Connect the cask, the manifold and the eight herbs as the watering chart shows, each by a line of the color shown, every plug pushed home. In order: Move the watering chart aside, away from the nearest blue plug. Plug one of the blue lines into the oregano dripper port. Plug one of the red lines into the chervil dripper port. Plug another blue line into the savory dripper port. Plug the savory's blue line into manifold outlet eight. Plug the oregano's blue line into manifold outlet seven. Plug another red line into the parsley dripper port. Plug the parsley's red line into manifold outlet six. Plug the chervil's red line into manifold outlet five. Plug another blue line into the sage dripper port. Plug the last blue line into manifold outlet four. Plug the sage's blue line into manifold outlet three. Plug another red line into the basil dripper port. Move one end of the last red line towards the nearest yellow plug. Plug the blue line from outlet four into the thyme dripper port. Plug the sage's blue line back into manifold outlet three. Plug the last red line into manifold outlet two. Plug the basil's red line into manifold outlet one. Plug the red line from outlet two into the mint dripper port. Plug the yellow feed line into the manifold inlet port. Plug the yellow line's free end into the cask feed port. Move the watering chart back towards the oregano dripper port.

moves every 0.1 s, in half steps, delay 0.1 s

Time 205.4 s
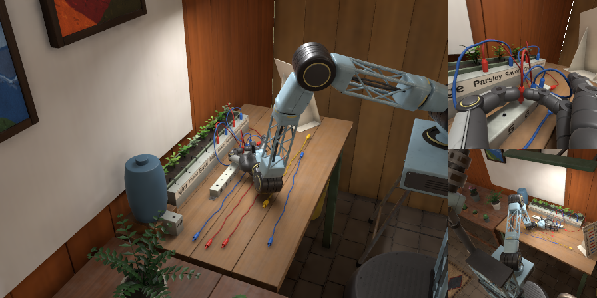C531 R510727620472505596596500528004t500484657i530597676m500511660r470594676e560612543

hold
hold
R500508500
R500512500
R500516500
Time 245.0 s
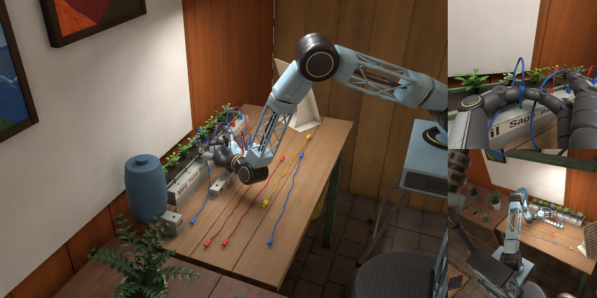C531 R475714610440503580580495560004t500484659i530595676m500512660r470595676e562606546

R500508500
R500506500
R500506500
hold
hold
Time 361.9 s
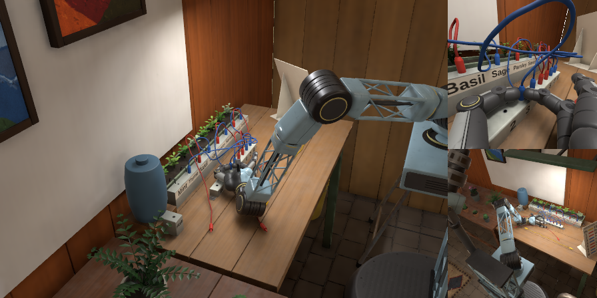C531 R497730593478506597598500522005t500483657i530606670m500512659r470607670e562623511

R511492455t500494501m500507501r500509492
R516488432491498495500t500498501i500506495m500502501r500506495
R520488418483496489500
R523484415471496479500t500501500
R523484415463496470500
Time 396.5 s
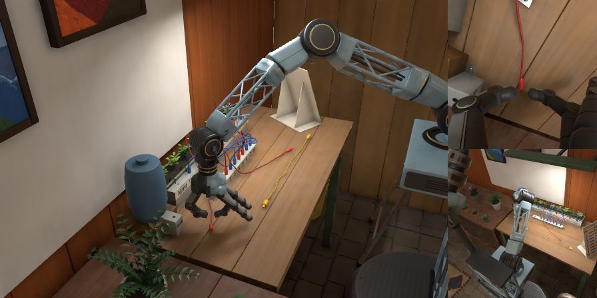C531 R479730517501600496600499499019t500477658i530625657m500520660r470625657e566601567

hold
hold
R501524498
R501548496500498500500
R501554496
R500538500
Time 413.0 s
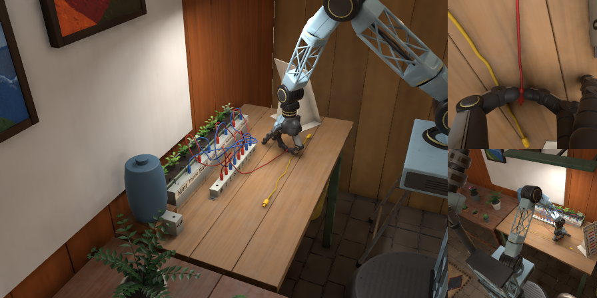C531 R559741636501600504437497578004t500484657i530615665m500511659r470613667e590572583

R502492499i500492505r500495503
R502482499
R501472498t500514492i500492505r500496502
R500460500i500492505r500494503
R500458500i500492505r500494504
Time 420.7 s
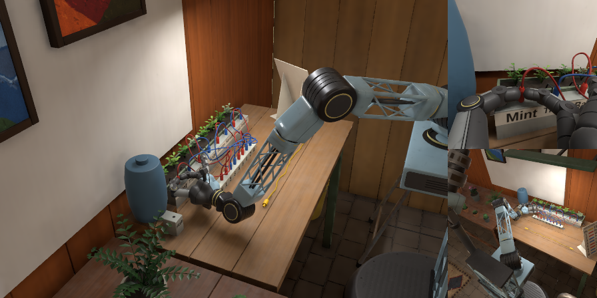C531 R450717555424500565565500576004t500484657i530623658m500511660r470626655e564620508

hold
R502514499
hold
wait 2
R502506499t500498501i500502499m500505500r500499502
R502500499t500493501m500510500
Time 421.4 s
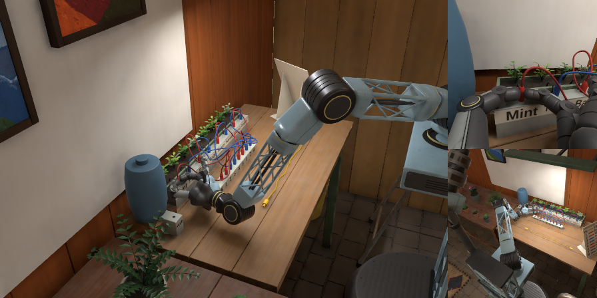C531 R449719555424500565565500576003t500484657i530623658m500511660r470626655e564621508

R502498501t500488502m500514500
R502494499500502500500t500489500
R517492486497504497500t500495500m500503500
R534490468492506493500t500500499m500499500
R552484457480512490500
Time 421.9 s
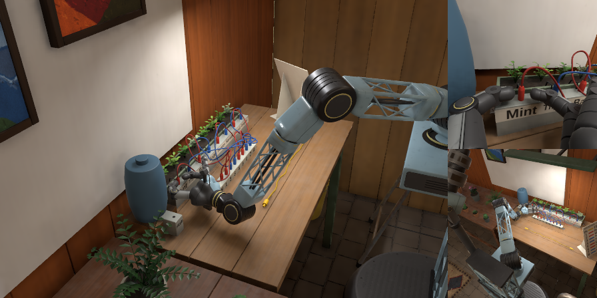C531 R451718554425501566566500575027t500474658i530625657m500524660r470624658e564619508

R562480454467520484500e533414501
R564480452458526481500
R565480455454528480500
R565484463451528481500
R566488474451530483500
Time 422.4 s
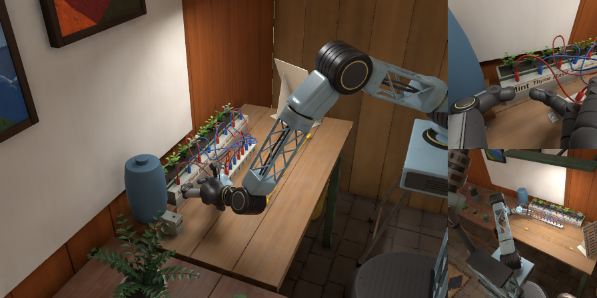C531 R466715543438530573578510562024t500475657i530625657m500522660r470624658e572599510

R570490483451530483500
R572494496451530483500
R572496511450530485500
R572500519450530485500
R570504525450532485500
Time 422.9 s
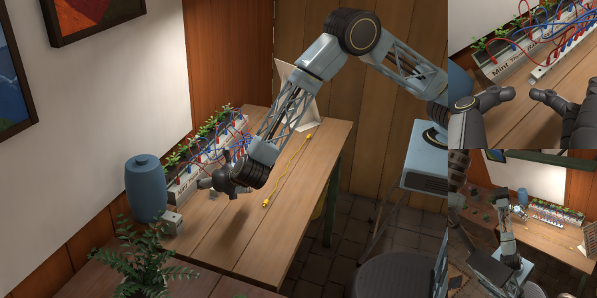C531 R485714539462566565592521533024t500475657i530625657m500522660r470624658e579580526

R570504531450534485500
R567506534450534485500
R566508536452534486500
R568512532454534486500
R569514527453534488500
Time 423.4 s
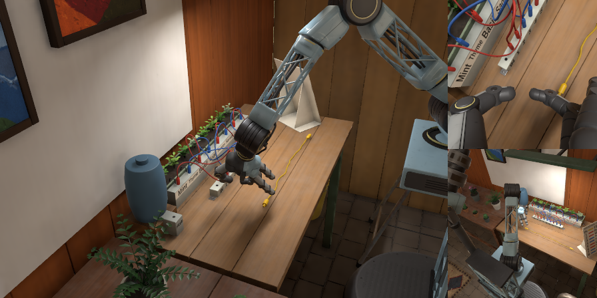C531 R503716545485591539598517497024t500475657i530625657m500522660r470624658e587569550

R576516518455536491500
R582520512457536491500
R578530504460534493500
R568540501466530494500
R544548498478520498500
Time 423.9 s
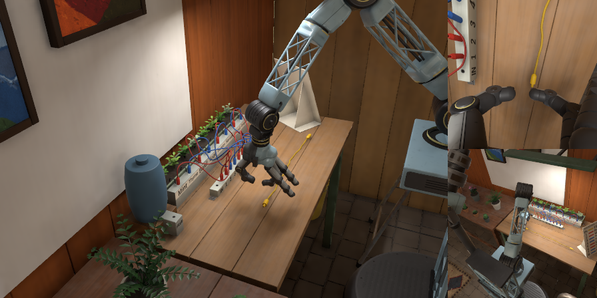C531 R522721548498600506593504463024t500475657i530625657m500522660r470624658e594565573

R521548498488508499500e486530542
R506534500e485526531
Re493514517
hold
R501500498
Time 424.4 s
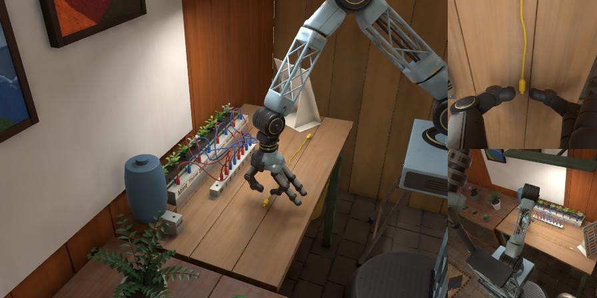C531 R528730548500600496589499455024t500475657i530625657m500522660r470624658e593569581

hold
hold
hold
R499526496
R500550492502498501500
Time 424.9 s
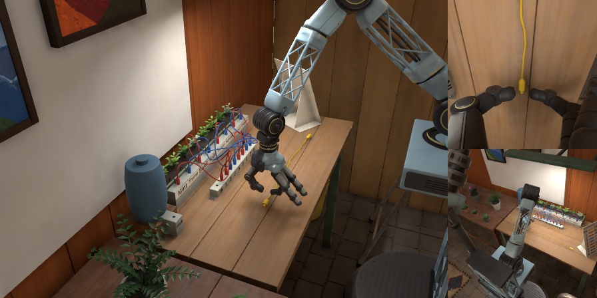C531 R528730547500600496589499455024t500475657i530625657m500522660r470624658e593569582

R500554492502496501500
R501538496
R502524501499500502500
R500520500
R500512500
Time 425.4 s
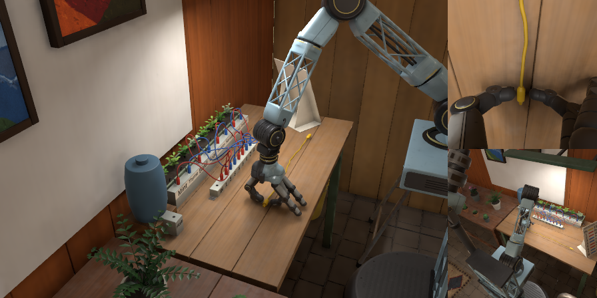C531 R528741546499600496590499457024t500475657i530625657m500522660r470624658e586575579

hold
Rt500501500i500499501m500499500r500501499
Rt500502500i500495504m500496499r500498502
Rt500504499i500493506m500493498r500494505
Rt500508497i500493506m500487494r500493506
Rt500513494i500492506m500481490r500493506
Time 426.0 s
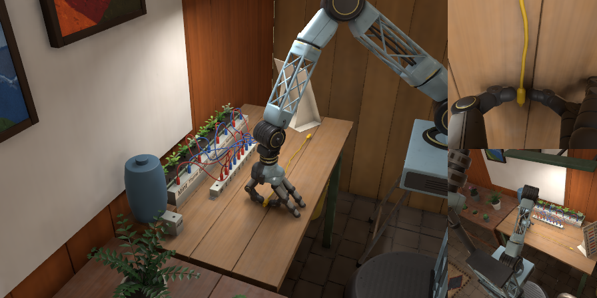C531 R528741546499600497590499457016t500478656i530622659m500517658r470620661e586576579

Rt500512495i500492506m500484492r500492506
Rt500512495i500492506m500485493r500491506
Rt500512495i500492506m500484493r500491506
Rt500513494m500483491
Ri500492506m500482491r500492505
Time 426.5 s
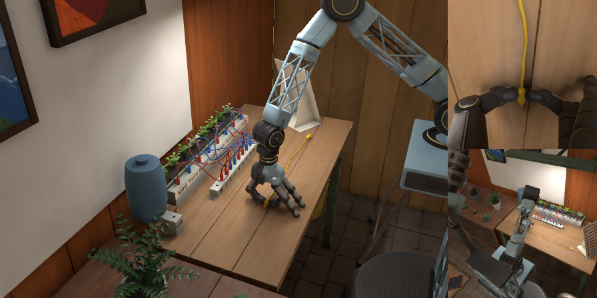C531 R529741546501600496590497457008t500482657i530618662m500514657r470615665e586577581

R498504501t500513493m500481490r500492505
hold
Ri500492506r500492505
R498498501
R498490501
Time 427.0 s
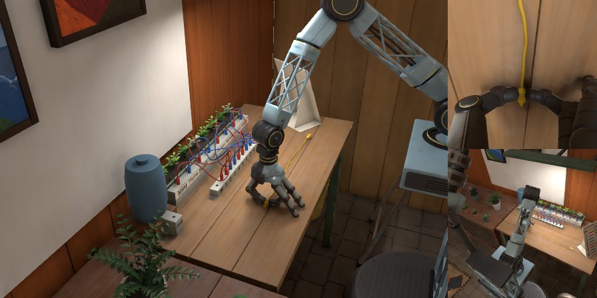C531 R529741546501600495590497457008t500482657i530617664m500514658r470613666e586577581

R498480501i500492506r500492505
R498470501i500492505r500492505
R500462500i500494504r500492505
R500458500r500492504
R500472500i500496502r500493504
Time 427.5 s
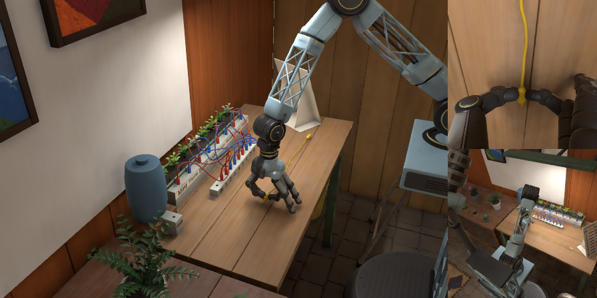C531 R529734546499600496590499457008t500482657i530606671m500514658r470602673e589573581

R500488500
Rr500496502
Ri500496502r500498501
hold
hold
Ri500497501r500499500
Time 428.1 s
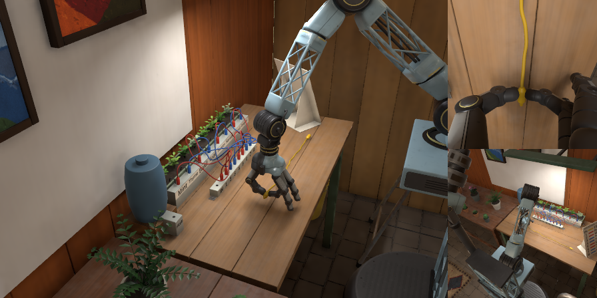C531 R529732546499600497590499457008t500482657i530600674m500514658r470595676e591570581

hold
Ri500497501
Ri500497501
R500490500502498499500
R498466499509496497500
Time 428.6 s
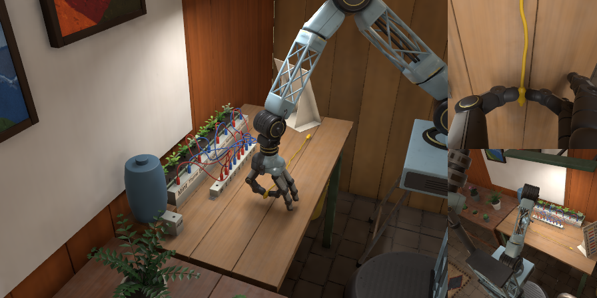C531 R529732546499600497590499457008t500482657i530595676m500514658r470594677e591570581

R491444502521490494500
R480436505536484490500e500480435
R464444508548480487500e481496415
R451460511553480489500
R446472513555480489500
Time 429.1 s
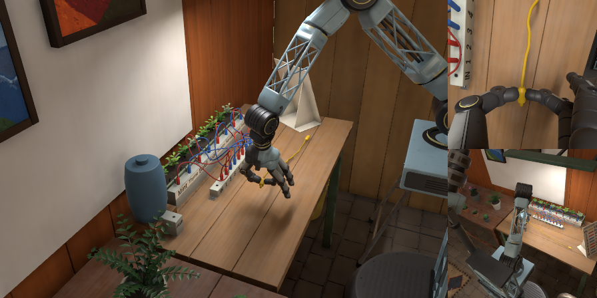C531 R523719548505597523595502469008t500482657i530595676m500514658r470594676e592566569

R447480516557480492500
R447484518559478492500
R449490518560478495500
R449494516560478495500
R449500510561478497500
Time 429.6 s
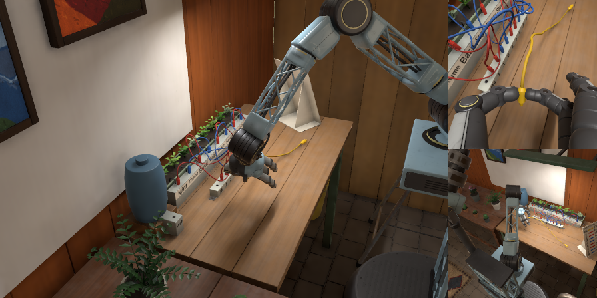C531 R510714554504575566599505489008t500482657i530595676m500514658r470594676e580576547

R445504503561476499500
R445510496560474501500
R443514496558474502500
R442518498558474502500
R442524506555474504500
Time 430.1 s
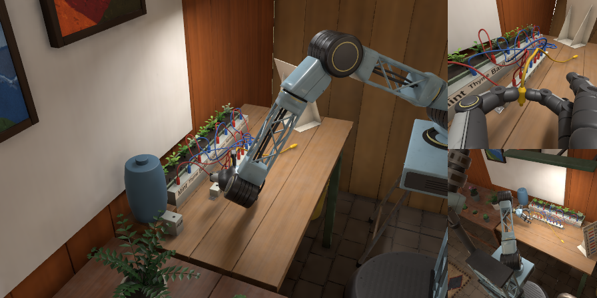C531 R495714556488535593599503511008t500482657i530595676m500514658r470594676e569597524

R450532523550476506500
R460534536541480508500
R473532542526488505500
R485524535512494501500
R496512522
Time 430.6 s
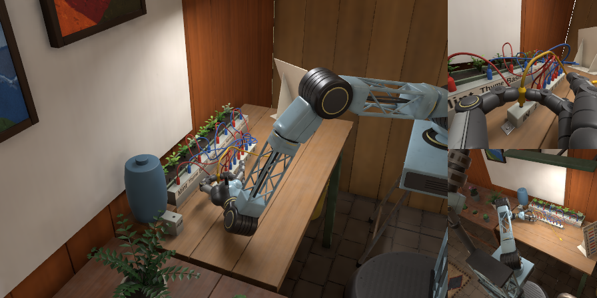C531 R485721563474502597597500526008t500482657i530595676m500514658r470594676e563620512

R500506506
hold
hold
hold
hold
hold
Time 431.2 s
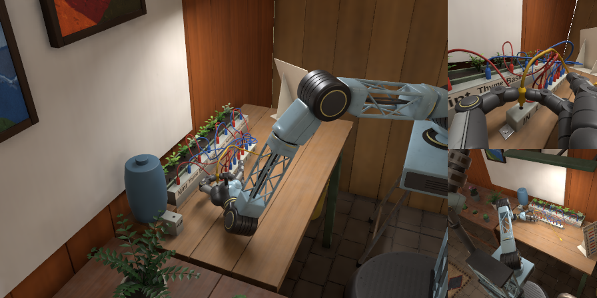C531 R484722564473502596596500527008t500482657i530595676m500514658r470594676e562622513

hold
hold
R501508502
R501514502
R499518502
R499514502
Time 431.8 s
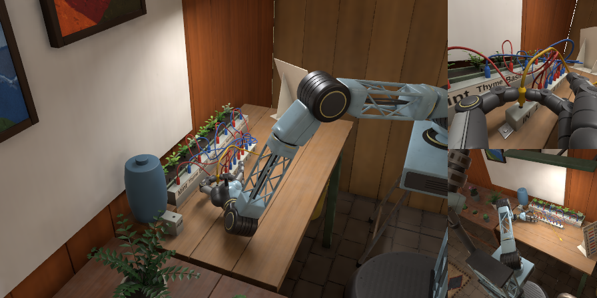C531 R484724565473502596596500527008t500482657i530595676m500514658r470594676e561623513

R501510504
R500504508
R497502510
R497502510
R498504508
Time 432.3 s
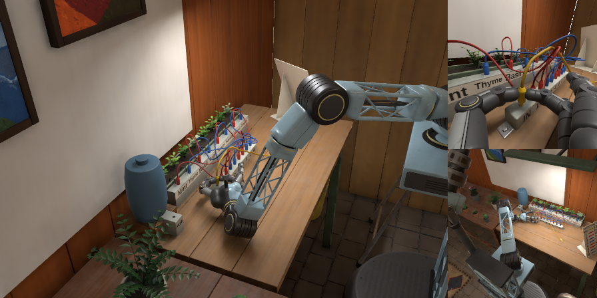C531 R484726566473502596596500527008t500482657i530595676m500514658r470594676e561625513

R499506504
R499506502
R500506500
R502506499
R501506498
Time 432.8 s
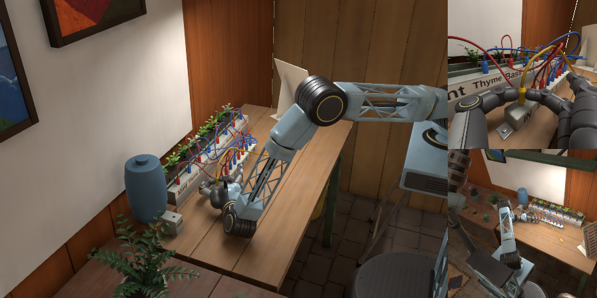C531 R484727567473502596596500527008t500482657i530595676m500514658r470594676e560627514

hold
R500504500
hold
hold
R502508501
R501512502
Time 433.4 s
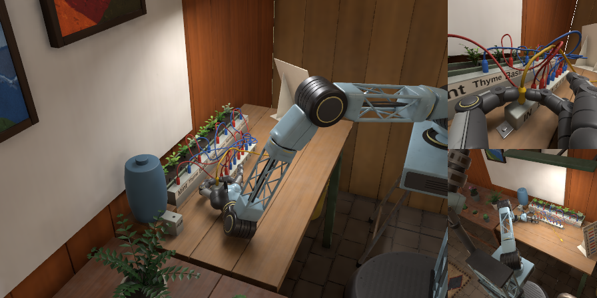C531 R484728567473502596596500527008t500482657i530595676m500514658r470594676e560627514

R499516502
R500518500
R502520501
R502522501
R500516500
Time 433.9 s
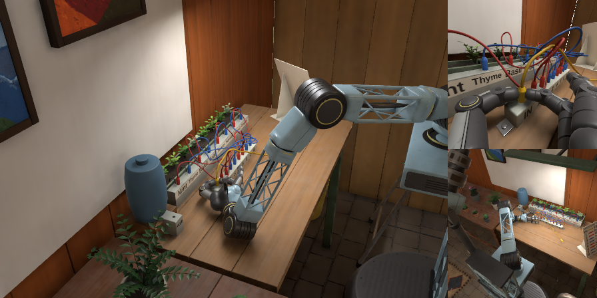C531 R484730567473502596596500527008t500482657i530595676m500514658r470594676e560629514

hold
hold
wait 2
R502506501t500507497m500489495
R502500501t500499500m500499500
Rm500501500
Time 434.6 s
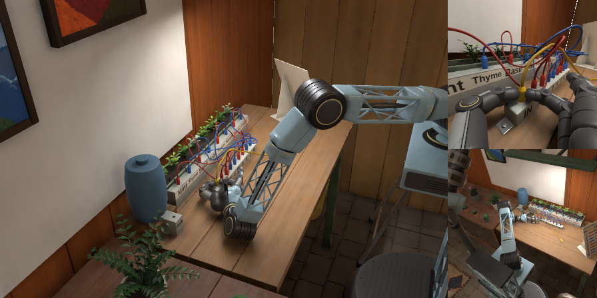C531 R484730567473502596596500527008t500482657i530595676m500514658r470594676e560629514

R501498498
R506496479498498499500t500500499
R516492453495494496500t500499499m500501499e514474473
R526486426489488488500t500495500i500505497m500504500r500506497
R533482418484480483500i500516491m500506501r500516491
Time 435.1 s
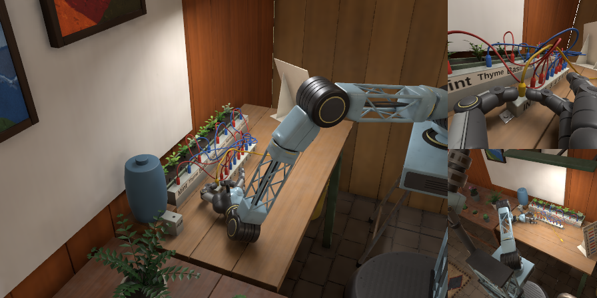C531 R486729560470505595595499530012t500481657i530595676m500516658r470594676e561626512

R544476442480476477500t500496501i500517491r500520489e533394508
R553472474479474473500i500521487m500503501r500520488e532382539
R558472517480472469500i500515489r500514490e536376563
R556476550480470467500i500510492m500501501r500509492
R554480570481468465500i500506495r500506495
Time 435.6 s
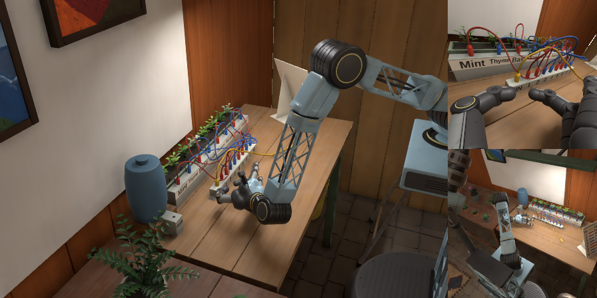C531 R497724552453528583584485553022t500476657i530620661m500521659r470620661e570601515

R552482578482468463500
R554488578482470461500
R554494578483470459500
R558498580483468459500
R562502579485468460500
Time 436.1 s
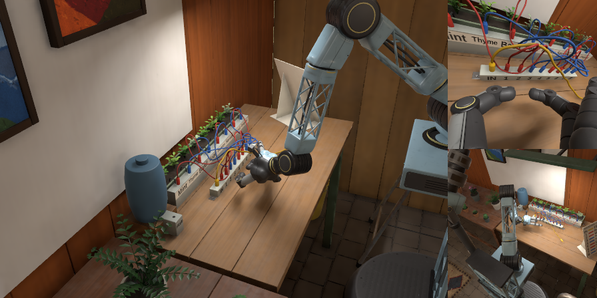C531 R511721571446556562558471576022t500476658i530625657m500522660r470624657e582574537

R564504579485470460500
R566508582485470460500
R564506586485468460500
R564504588484468462500
R561500589482468461500
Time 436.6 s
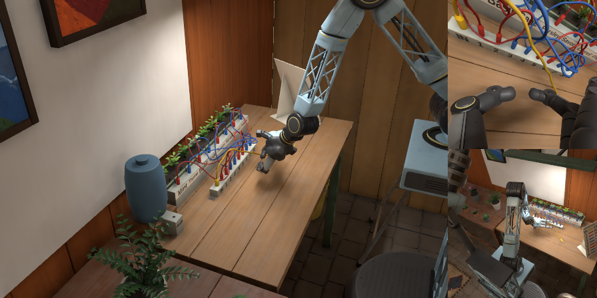C531 R528723591455580539522468592022t500476658i530625657m500522660r470624657e597560558

R559500590482466463500
R555498591484466464500
R554498593484466464500
R550494592485464466500
R553494595485462466500
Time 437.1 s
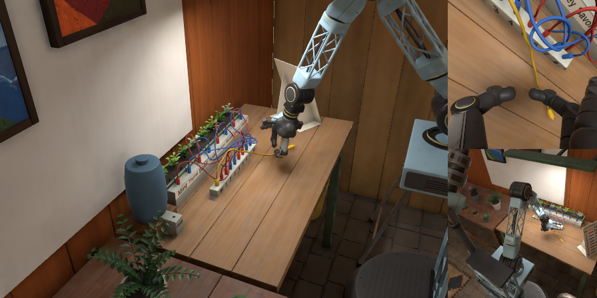C531 R543723612475596515484481597022t500476658i530625657m500522660r470624657e605555569

R555496597489460467500
R553500597491460468500
R549508589495464474500
R545514582498470479500
R532526555500478485500
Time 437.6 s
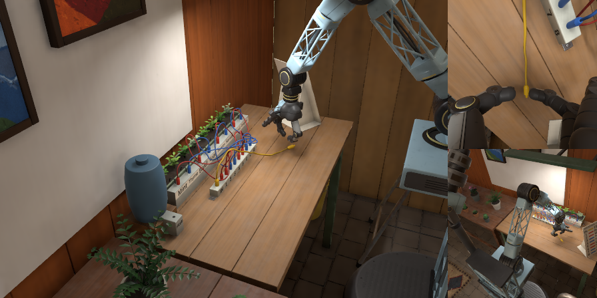C531 R558724635497600502450497586022t500476658i530625657m500522660r470624657e603560580

R516538530
R505532512503496497500
hold
hold
R500500500
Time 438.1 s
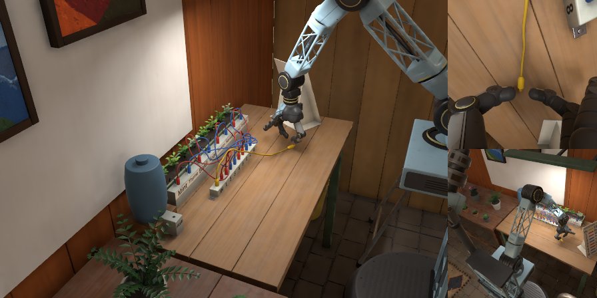C531 R562730641503600502443500582022t500476658i530625657m500522660r470624657e598566586

hold
hold
hold
R499524498499502502500
R499548498499504502500
R499554498
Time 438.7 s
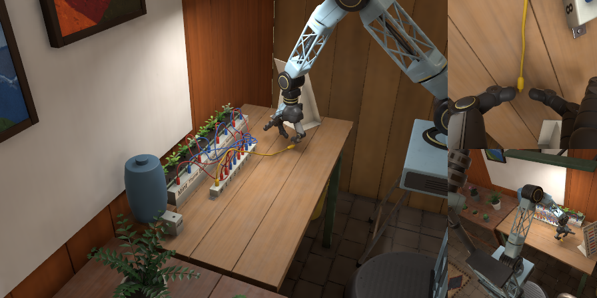C531 R561731641502600502443499582022t500476658i530625657m500522660r470624657e598566586

R498538499
R500526500
R502520501
R500512500
hold
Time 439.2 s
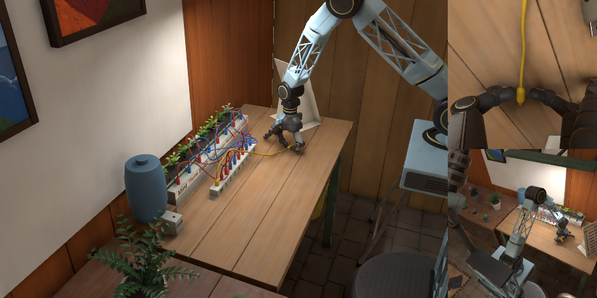C531 R561741641502600502444499583022t500476658i530625657m500522660r470624657e594573591

hold
Rt500502501m500499501
Rt500505500m500496500
Rm500495500
Rt500504500m500495500
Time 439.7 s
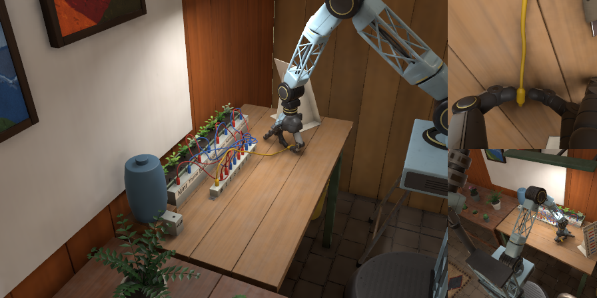C531 R561741641502600502444499583018t500478658i530625657m500519660r470624657e594573591

R500502500t500503500m500495500
Rt500499500m500499500
Rt500503498i500498501m500493496r500499501
Rt500508495i500495504m500485491r500495504
Rt500512493i500493506m500480488r500491507
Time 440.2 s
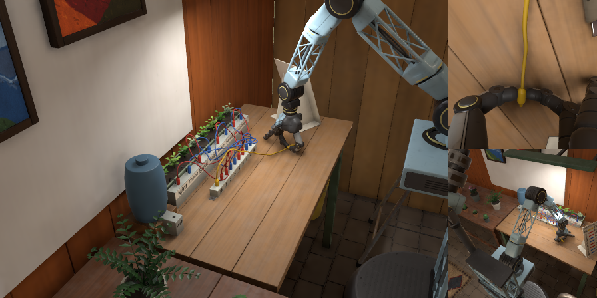C531 R561742641502600502444499583011t500481657i530623658m500515659r470624658e594573591

Ri500492506r500492506
Rt500513494i500492506m500481490r500492506
Ri500492506r500492506
Ri500492506r500492505
Rm500480489r500492505
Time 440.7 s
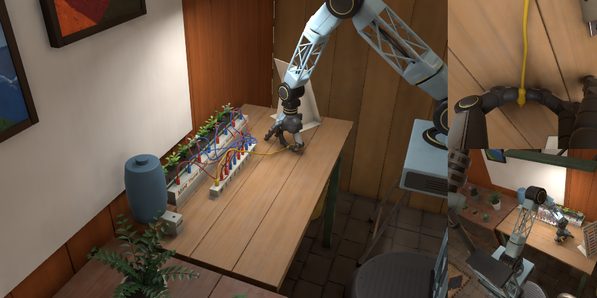C531 R561741641501600503444498583008t500482656i530617663m500514659r470615665e594572591

Ri500492506m500480488r500492505
R503498497i500492505r500492505
R503490497
R503480497i500492505r500492505
R501472498i500492505r500492505
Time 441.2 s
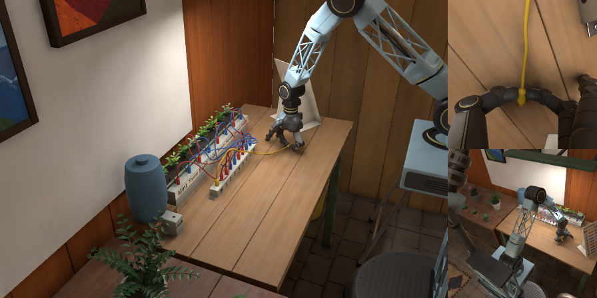C531 R561740641501600503444498583008t500482657i530610668m500514659r470607670e594571590

R500462500i500492505r500492505
R499458502i500492505r500492504
R500472500i500492504
R500488500
Rr500498501
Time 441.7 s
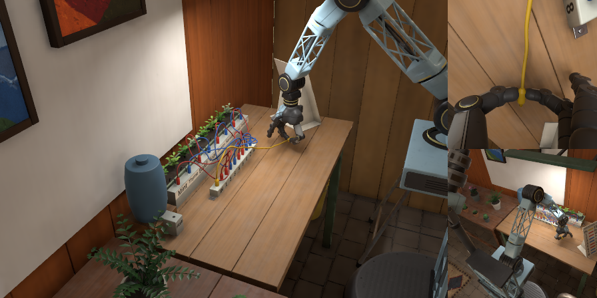C531 R561732641502600502444499583008t500482657i530598675m500514659r470596676e598567587

Ri500497501
hold
R500490500
R499464496500502500500
R500438479500506500500
R497430445499512502500
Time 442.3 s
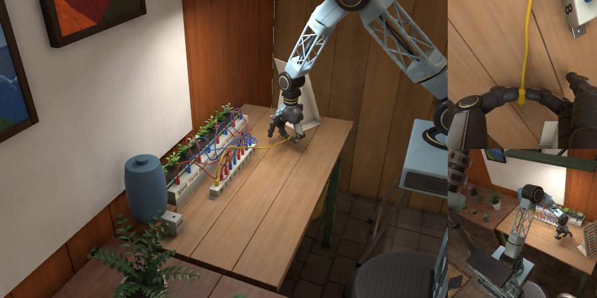C531 R561729641502600502445499583008t500482657i530594676m500514659r470595676e599565585

R495442409497516503500
R492458385496518505500
R489470374496520507500
R482476370495524509500
R476480368495526511500
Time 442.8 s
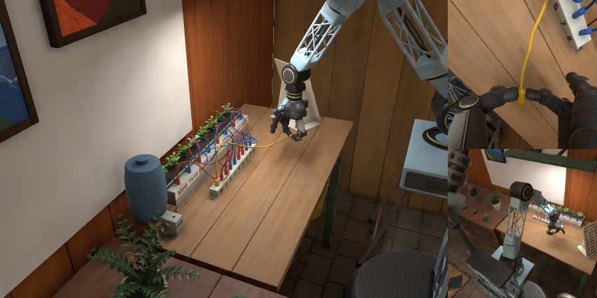C531 R559715618498600501457498590008t500482657i530594676m500514659r470595676e608553568

R469482370494526513500
R463482372494528515500
R455482376495528517500
R450484379496528520500
R443486381496528522500
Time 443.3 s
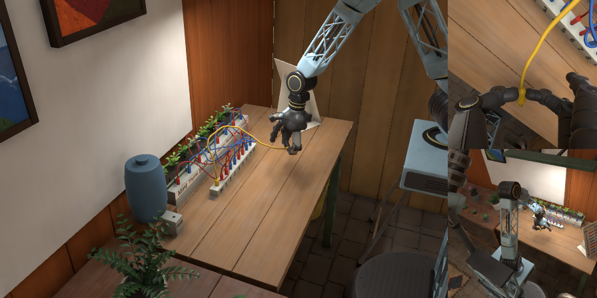C531 R550711585485599499481498598008t500482657i530594676m500514659r470595676e616546552

R438486384497530526500
R433488388498530529500
R430488392501528532500
R425488394502526534500
R422490398506526537500
